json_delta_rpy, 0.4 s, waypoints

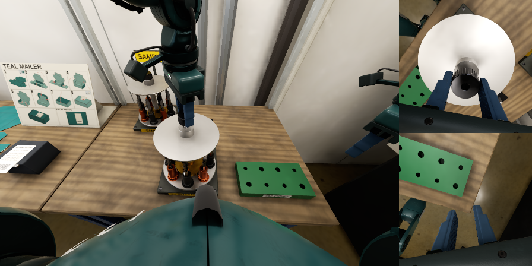R 319 -368 229, 1 0 -100, 51 -86 1, 26. L 375 50 269, 0 0 -100, 88 48 0, 39. Base. Camera 109 3 484, 69 3 -72, 4 -100 0

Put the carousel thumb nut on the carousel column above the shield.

{"right": {"position": {"x": 0.3, "y": 0.1, "z": -0.2}}, "left": {"position": {"x": 0.8, "y": 0.1, "z": -5.0}, "rotation": {"roll": 0.0, "pitch": 0.0, "yaw": -0.1}, "grip": 0.01}}
